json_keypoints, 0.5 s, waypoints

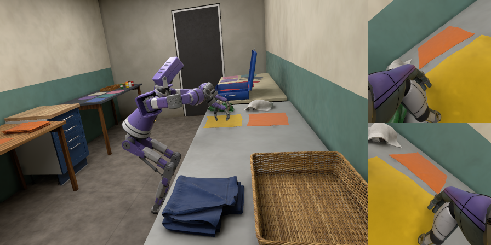R 608 -131 57, 0 0 -100, 100 4 0, 60, tips 15 9 124, 21 85 125, 4 84 125, -13 85 122. L 598 115 58, 1 0 -100, -100 -4 -1, 60, tips 15 -10 125, 21 -85 126, 4 -85 125, -13 -85 122. Base. Camera 798 -1996 608, -24 93 -28, 97 21 -12
{"right": {"points": [607.3, -131.3, 176.6, 567.6, -133.1, 56.4, 647.9, -129.7, 56.7], "thumb": [14.8, 9.1, 124.4], "index": [21.3, 84.6, 125.2], "middle": [3.9, 84.4, 125.5], "ring": [-12.7, 85.1, 121.8]}, "left": {"points": [597.5, 115.2, 177.6, 558.3, 113.6, 57.4, 638.1, 116.9, 57.8], "thumb": [15.0, -9.9, 124.7], "index": [20.9, -84.7, 125.6], "middle": [3.7, -84.8, 125.2], "ring": [-12.6, -84.9, 121.6]}, "base": [0.0, 0.0, 0.000]}

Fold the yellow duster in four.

{"right": {"points": [609.7, -132.5, 134.9, 570.2, -134.2, 14.7, 650.5, -131.0, 15.2], "thumb": [14.8, 9.5, 124.4], "index": [21.3, 84.4, 125.2], "middle": [3.9, 84.5, 125.4], "ring": [-12.7, 85.4, 121.8]}, "left": {"points": [599.6, 115.6, 136.1, 560.2, 113.8, 15.8, 640.6, 117.1, 16.3], "thumb": [15.1, -9.7, 124.7], "index": [20.8, -84.6, 125.6], "middle": [3.6, -84.9, 125.2], "ring": [-12.6, -84.7, 121.6]}, "base": [0.0, 0.2, 0.000]}
